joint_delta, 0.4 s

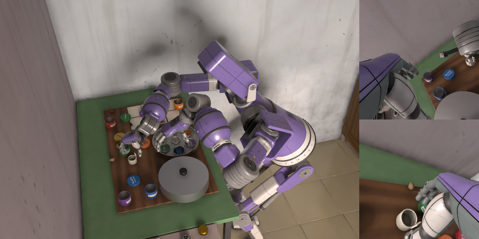R joints 123 16 -91 83 53 -94 96, 625 -33 71, 0 -1 -100, 87 -50 0, 63, tips 15 7 125, 24 86 126, 6 85 125, -10 40 66. L joints 151 55 -76 122 89 -98 66, 452 168 296, 0 0 -100, -100 0 0, 96, tips 15 12 123, 21 -106 124, 4 -106 125, -13 -107 122. Torso joints 328. Base. Camera 572 1262 1396, -10 -74 -67, -98 18 -5

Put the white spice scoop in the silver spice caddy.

R468497491488474528506466t500517500i500480500m500480500r500500500 B500500500
